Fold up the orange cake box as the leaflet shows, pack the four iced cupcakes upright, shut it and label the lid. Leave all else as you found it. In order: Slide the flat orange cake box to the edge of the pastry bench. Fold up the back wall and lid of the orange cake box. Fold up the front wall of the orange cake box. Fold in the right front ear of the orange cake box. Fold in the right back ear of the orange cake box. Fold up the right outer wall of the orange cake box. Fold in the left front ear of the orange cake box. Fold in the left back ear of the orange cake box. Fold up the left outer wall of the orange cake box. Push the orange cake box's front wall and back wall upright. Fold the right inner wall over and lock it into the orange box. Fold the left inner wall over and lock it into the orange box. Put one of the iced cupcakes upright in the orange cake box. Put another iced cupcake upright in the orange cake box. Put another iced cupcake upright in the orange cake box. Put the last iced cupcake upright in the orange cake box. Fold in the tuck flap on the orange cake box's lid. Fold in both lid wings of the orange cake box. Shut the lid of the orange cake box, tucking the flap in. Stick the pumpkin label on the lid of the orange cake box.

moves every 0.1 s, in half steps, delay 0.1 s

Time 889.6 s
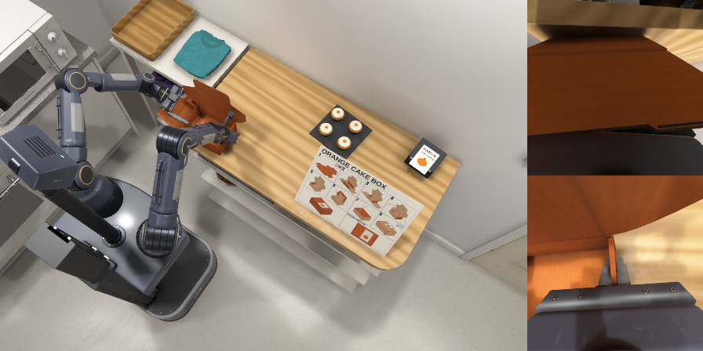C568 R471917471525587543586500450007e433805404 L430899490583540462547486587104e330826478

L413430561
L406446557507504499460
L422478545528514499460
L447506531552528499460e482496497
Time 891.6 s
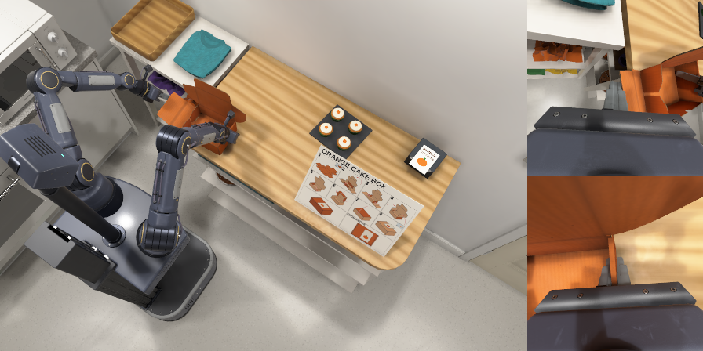C568 R472917471525587543586500449007e433804404 L407902508564576514563459434000e318809466

L568442456505492512500
L574452453505492512500
L577462451505492512500
L574472453505492512500
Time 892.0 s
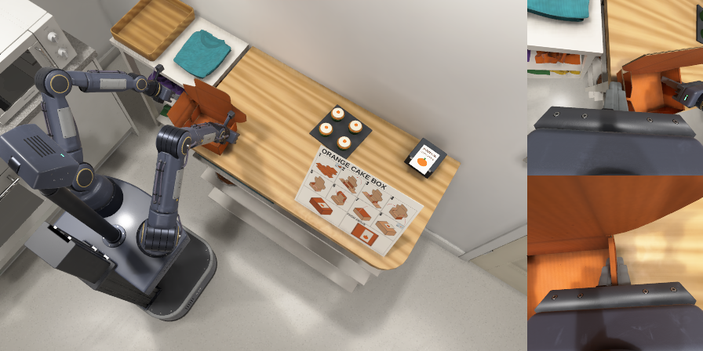C568 R472917471525587543586500450007e433804404 L421891499557580520569466436000e336796455

L547482472504494507500
L521490487
hold
hold
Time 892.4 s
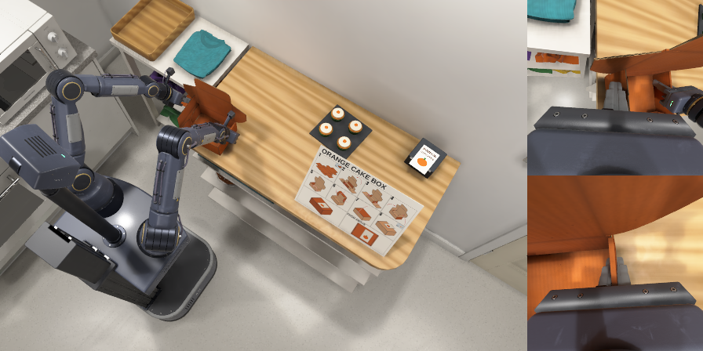C568 R472917471525587543586500450007e433804404 L427889496554581523572470438000e344792450

L500500497
L503502497501500501529
L507504499503498503500
L508506501503498503540
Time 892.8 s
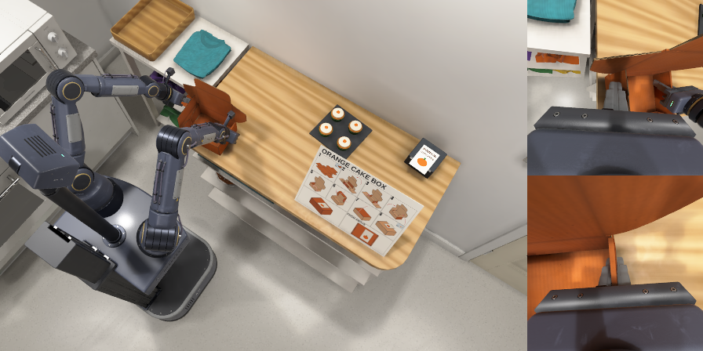C568 R472917471525587543586500450007e433804404 L428890496553582523573471438000e346792449

L510508502503496503540
L508508503503496503540
L508506501503496503533
L503504500504498504533
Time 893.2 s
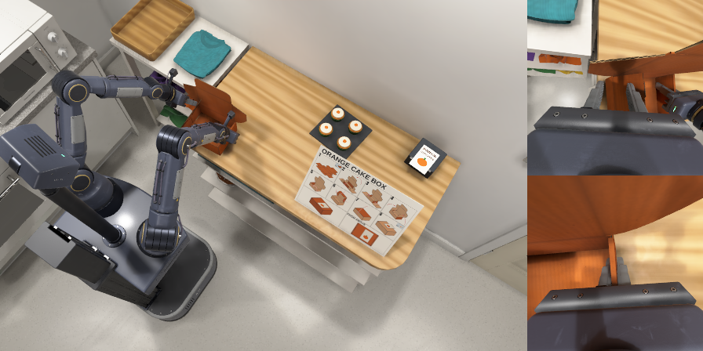C568 R472917471525587543586500450007e434804404 L429892497550582526575474439055e350793448

L501502499502498506500
L500502500502496506508
L500504500504496504500
L504510496504496504500
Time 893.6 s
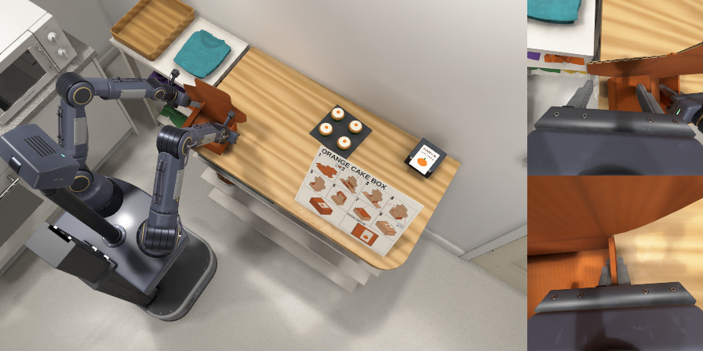C568 R472917471525587543586500449007e433804404 L430892497547584529577478440077e354792446

L513524488504494507500
L518540487505494509500
L516550488505496509500
L510550491504496507478
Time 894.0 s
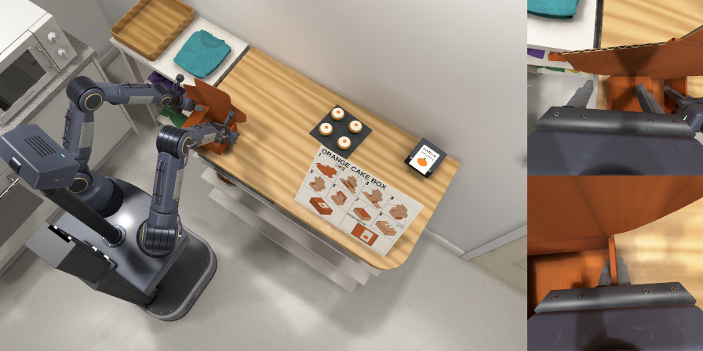C568 R472917471525587543586500449007e433804404 L433900495541585533580483442077e365794442

L511540488
L512532487502496506469
L509528489505494509500
L503528492508492512460
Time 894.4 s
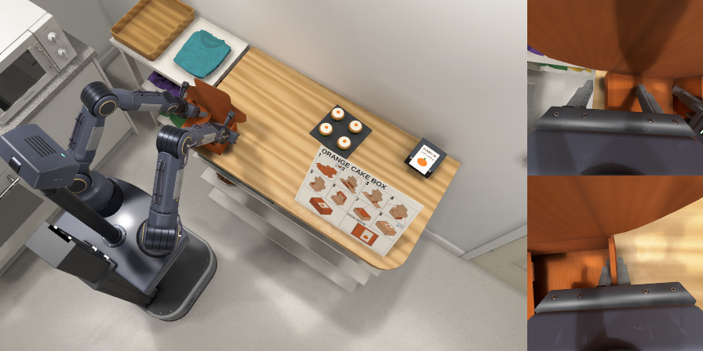C568 R472917471525587543586500449007e433804404 L435907493536586536583488445068e375798438

L495530497510490515465
L489530502508492515465
L486524505506494510500
L489518502
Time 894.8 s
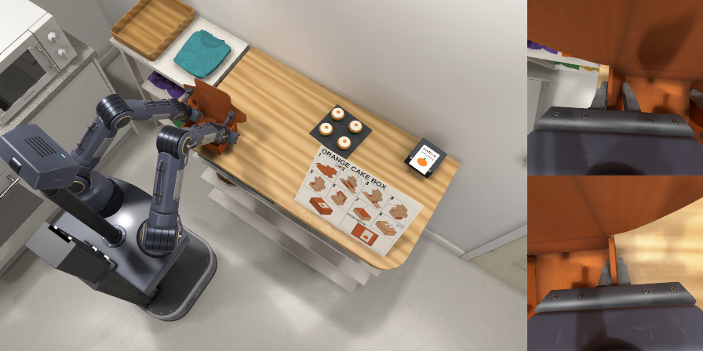C568 R472917471525587543586500449007e433804404 L433912494526586543586499449020e385802430

L487512503
L486506505499500501490
L486502505498498504490
L487500503500500503491
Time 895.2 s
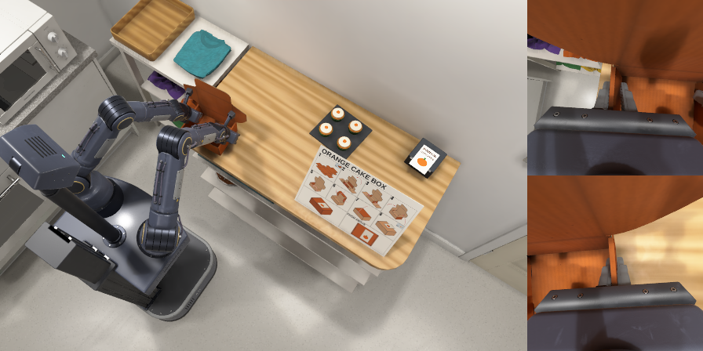C568 R472917471525587543586500449007e433804404 L433913494527586543586499450017e385802430

L489498502500500503492
L491498502501500504493
L493498501
L496498501500500503496
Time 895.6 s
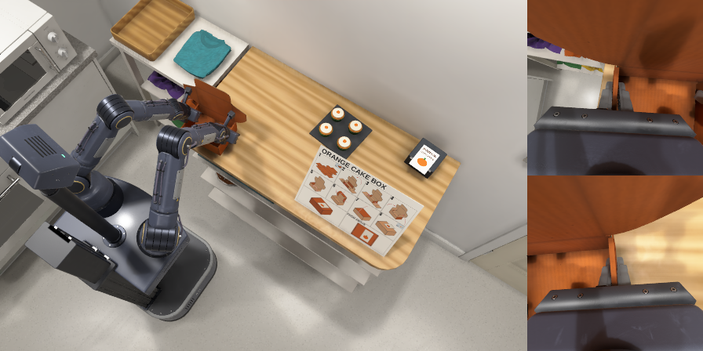C568 R472917471525587543586500450007e433804404 L432912495526586543586499450008e385801430

hold
hold
hold
L499506499
L499514499500500500500
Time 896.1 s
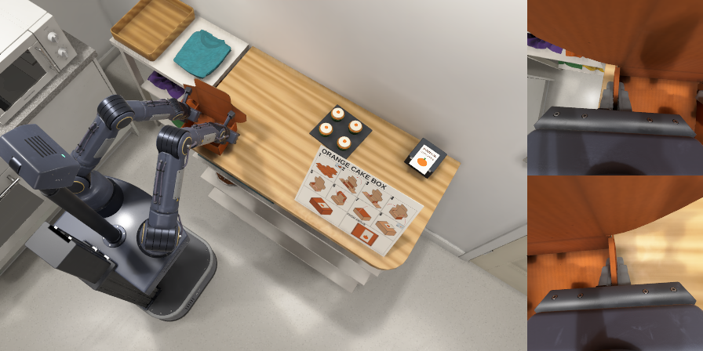C568 R472917471525587543586500449007e433804404 L431912495525587543587500450006e385801430

L499522499
L499528499
L497532497
L497536497
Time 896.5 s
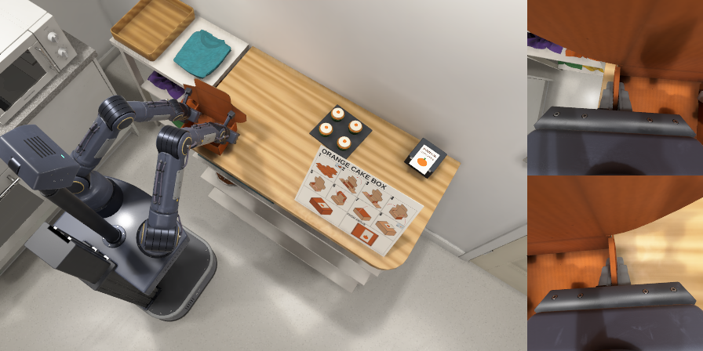C568 R472917471525587543586500449007e433804405 L431914495525586543587500450007e386803431

L497536497
L497534497499500501503
L499528499500500500497
L499522499500500500500
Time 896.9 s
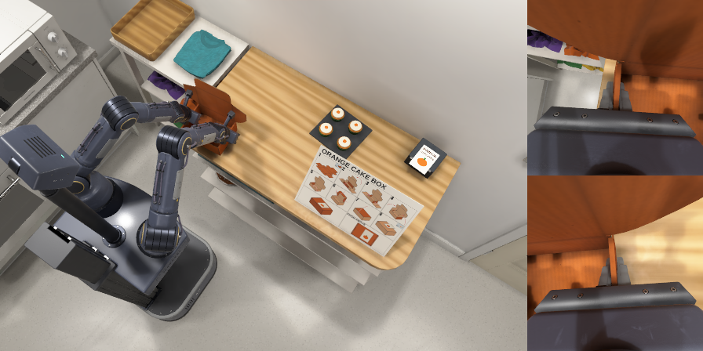C568 R472917471525587543586500449007e433805405 L431917495525587543587500450007e388805432

hold
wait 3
R499502499 L499510499
R499500499 L499500499
R500500494501506499500 L503498503500506500500
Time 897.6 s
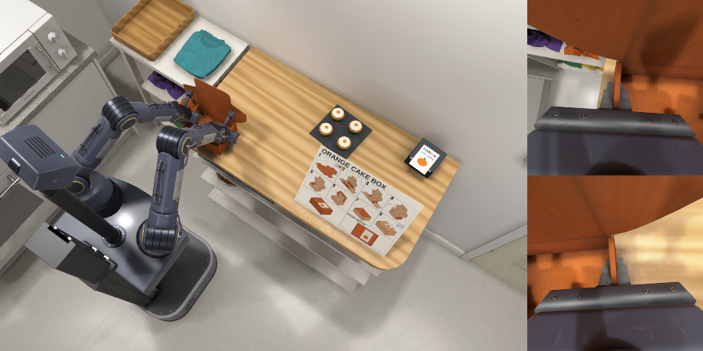C568 R472917471525587543586500449007e433804404 L431918495525587543587500450006e388805431

R499498490501510499500 L508498506501510499500
R498498489501512499500 L509498508501512499500
R499498490501512499521 L509498508501512499521
R500498494501508499500
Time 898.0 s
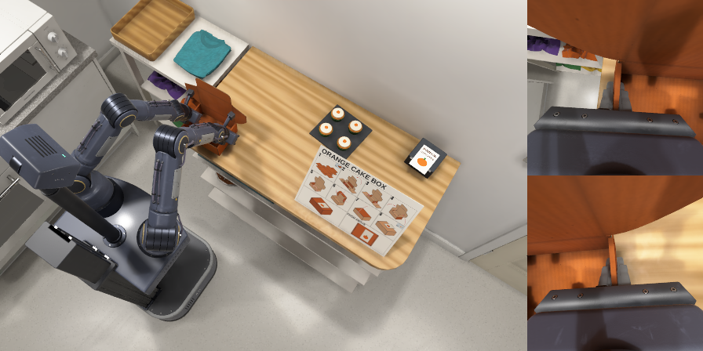C568 R472917470528587541583500444007e429804405 L433917496528587541583500444006e385805436

R499500496
L500500500500500500500
hold
R499500499500500500500
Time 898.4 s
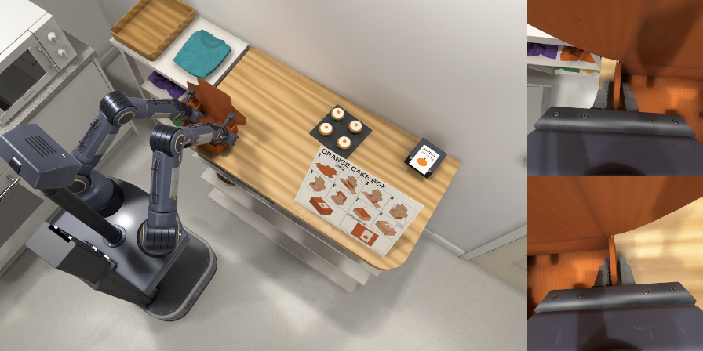C568 R472917469529586541581500442028e428804406 L434917497529587540582500442027e384805437

R497492497 L499492499
R492448491500500500500 L494452490497500503500
R484400479499500501500 L486406481491500505500
R474380456494500505500 L469382471487500509500
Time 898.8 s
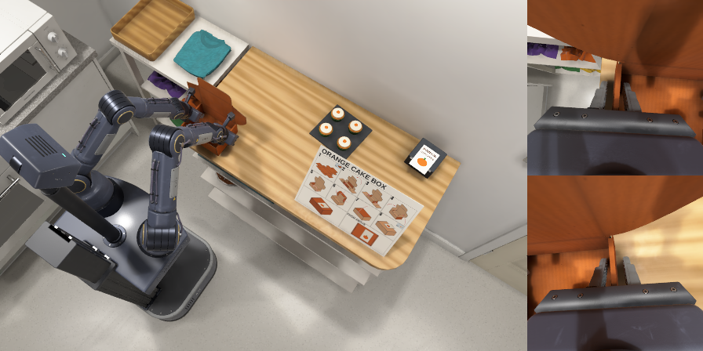C568 R471911468529587540581500442028e425798400 L433912496528588539582500442027e379799435

R470394433487500509539 L450392467482500513539
R467436406478498514500e485448423 L423428464473500518500
R462464384472498520500 L396456464465498523500
R458484374469498522500 L385476460460498527500
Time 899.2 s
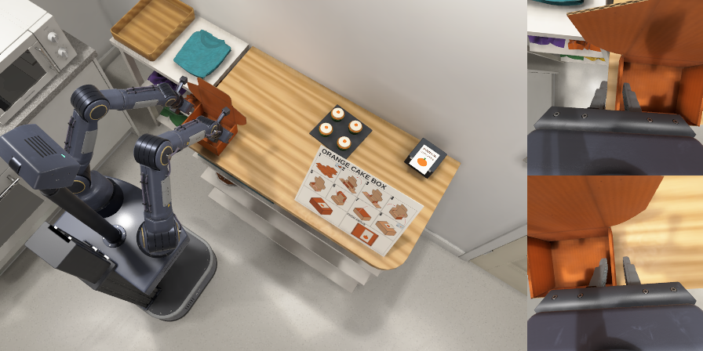C568 R465893453522593531582500442028e421786383 L421893489518595526582500442039e361788434

R458486369466498522500 L386480462463498528500
R460488370466498522500 L410486468470498521500
R462488379468498521500 L439490479481498514500
R472490408476500516500 L471496488488500508500
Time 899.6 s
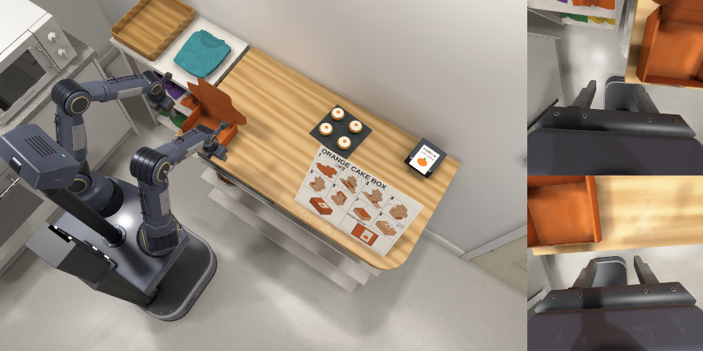C568 R457890428507599510582500443067e424780369 L401889483503600503583500444066e352786436

R481494437484500512500 L488498495
R489498470491500505500
R495500488
hold
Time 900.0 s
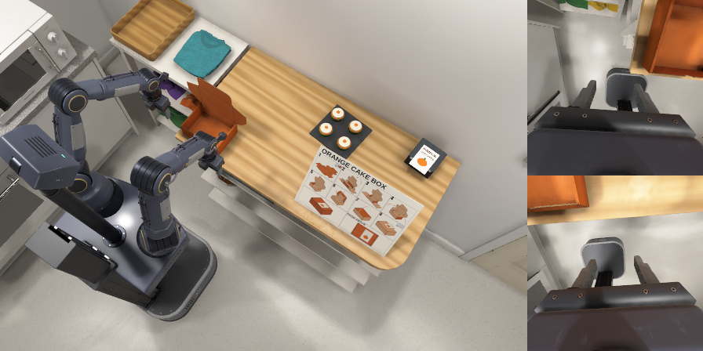C568 R453889417500600500582500443067e425779365 L398889482500600499582500443066e352786436

hold
B500499501
B502495508
B505488521
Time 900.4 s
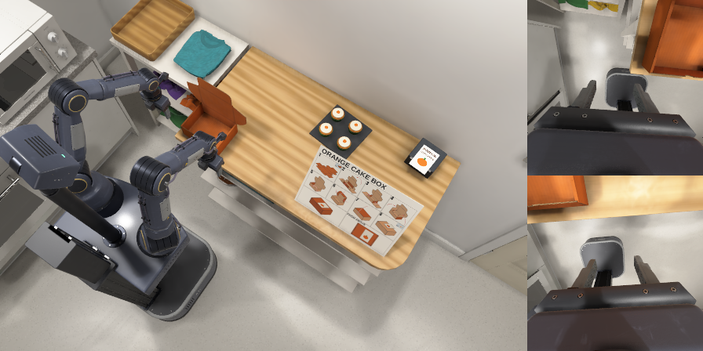C568 R453889417501600500583499444067e425779365 L398889482500600500583500444066e352786436

B509479536
B512471550
B515464561
B517459570
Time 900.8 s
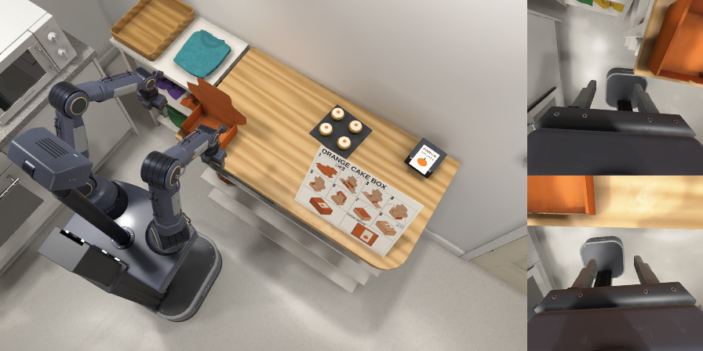C568 R457889426501600500589499455067e435779371 L393889483500600500589500455066e354786432

R501498497 B519456576
B520456576
B520457575
B518459571
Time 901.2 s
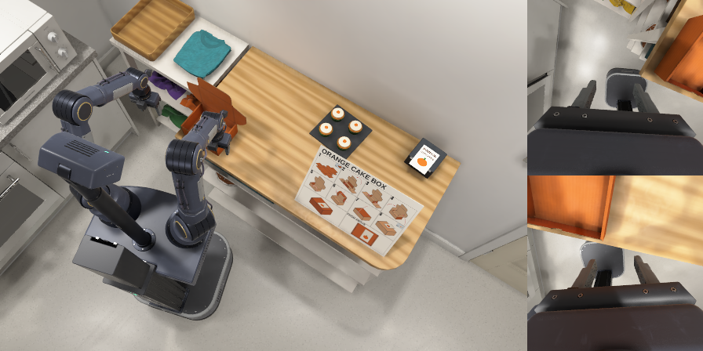C568 R460889442500600500597500476067e451779383 L386889484500600500597500476066e358786425

B515465561
B512470551
B508479536
B505488520
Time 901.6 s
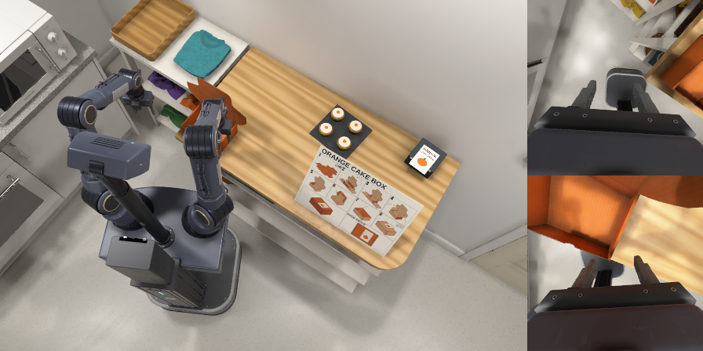C568 R460889452500600500600500490067e460779393 L381889483500600500600500490066e362786420

hold
hold
L498500498
hold
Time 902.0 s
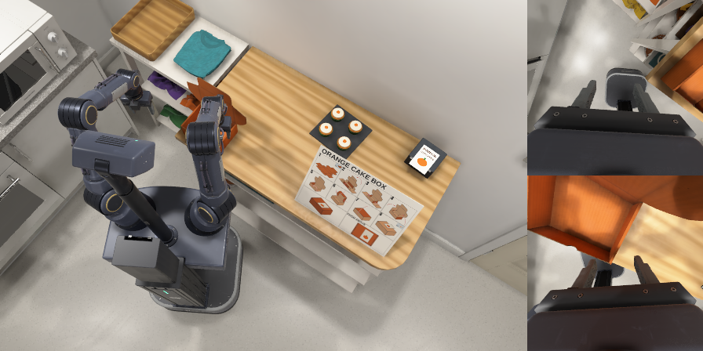C568 R460889453500600500600500492067e460779394 L380889483500600500600500492066e362786420

hold
hold
hold
R555506490
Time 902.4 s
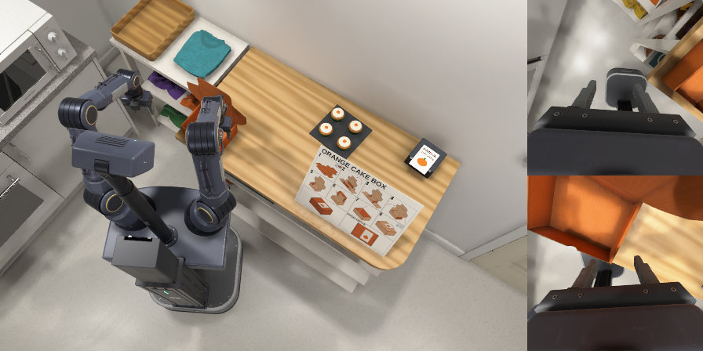C568 R460889453500600500600500491067e460779394 L380889483500600500600500492066e362786421

R610512481
R642516476
R639516479500502500504
R637514489503508497500
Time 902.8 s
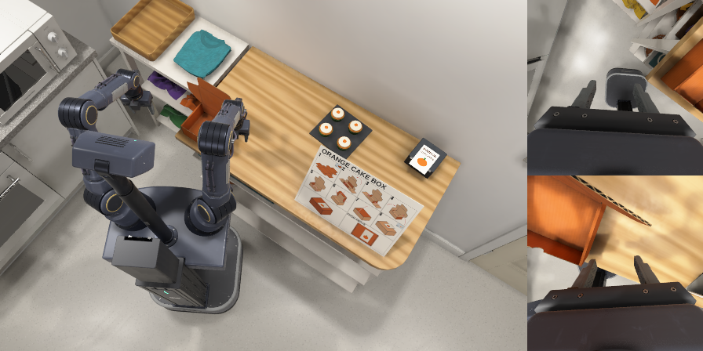C568 R484892450500600500600500491067e472779394 L380889483500600500600500492066e362786421

R641510501507514494500
R636506516509524492500e526516535
R636502526512532491500e520520547
R636502533514536489500e523526550
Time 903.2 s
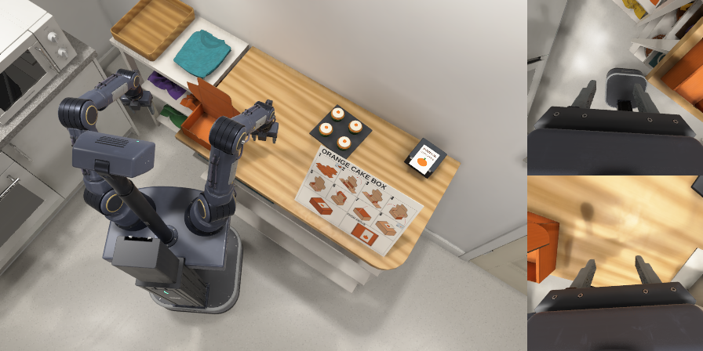C568 R513894453504600506597497476071e479782400 L380889483500600500600500492066e362786421

R634500535514536489500e531530549
R634500533514536489500e535536552
R636500535514536489500e538540555
R636502535514536491500e542546554
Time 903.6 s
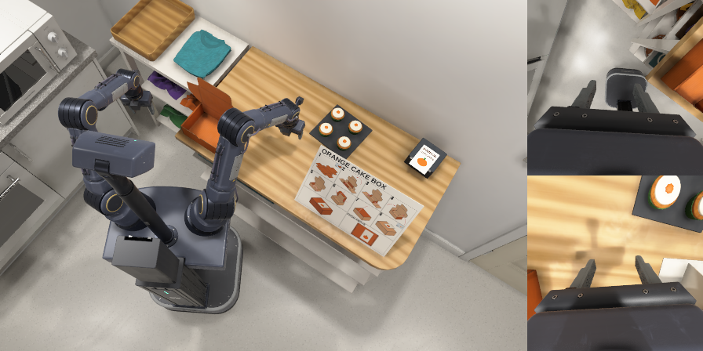C568 R541894460514598512587494451071e486789411 L380889483500600500600500492066e362786420

R632502535514536491500
R634500535516536488500
R632500535516536488500
R635500537516536488500
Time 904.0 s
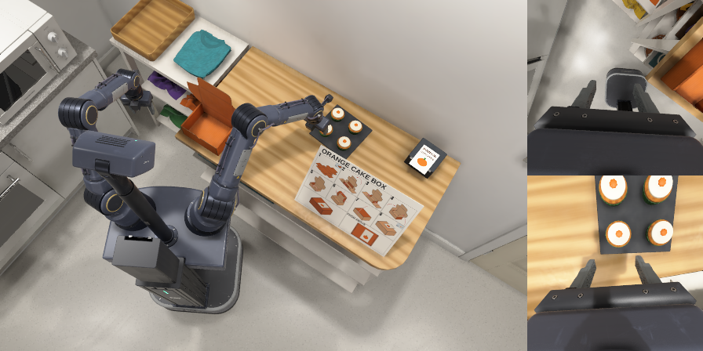C568 R569895467524595517572494431071e496801420 L380889483500600500600500492066e362786420

R635502537514536491500
R633506537514536491500
R628512536516538488500
R600522530514532491500
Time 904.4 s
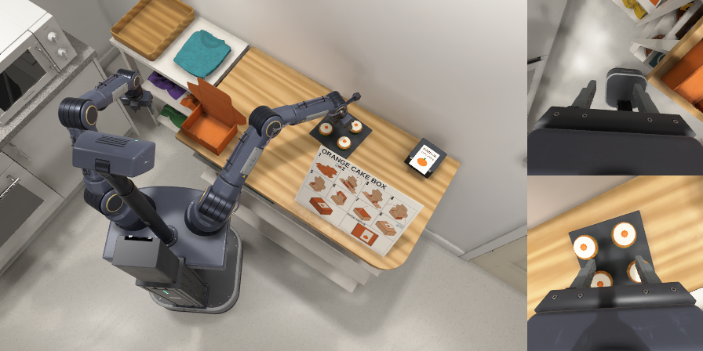C568 R597897474535592518551497414071e510820428 L380889483500600500600500492066e362786420

R566526521511522494500
R533516511505512495500
R508504507
hold
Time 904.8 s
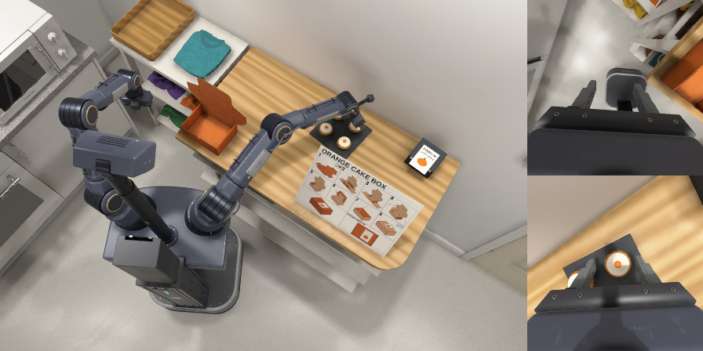C568 R606901477540590518542499409071e516830429 L380889483500600500600500492066e362786420

R496498501502500500500
R498502498502500500497
R496528493
R491556488
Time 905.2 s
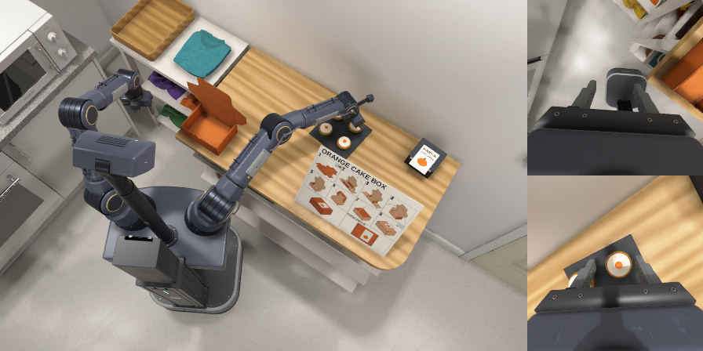C568 R606903477540590519542500409071e516831429 L380889483500600500600500492066e362786420

R494568489
R497558495
R498534498500500500497
hold
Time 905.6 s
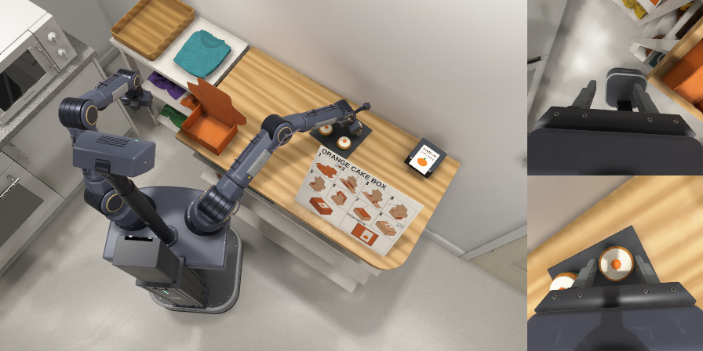C568 R606915476540590519542500409065e517835430 L380889483500600500600500492066e362786420

R498496498500500500497
hold
R497496497500500500497
hold
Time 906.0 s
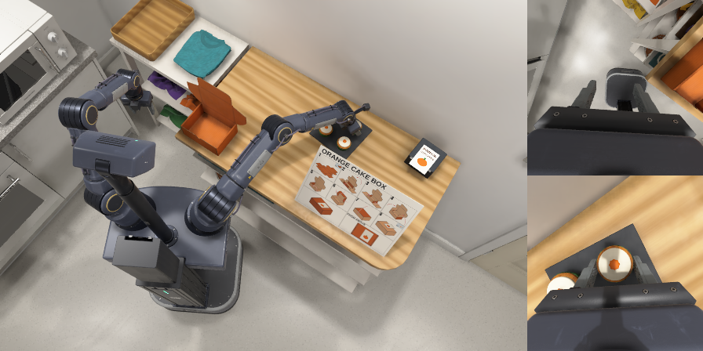C568 R606915476540590518542500409061e517835430 L380889483500600500600500492066e362786420

R498496498
R498496498500500500497
hold
hold
R500498498500500500497
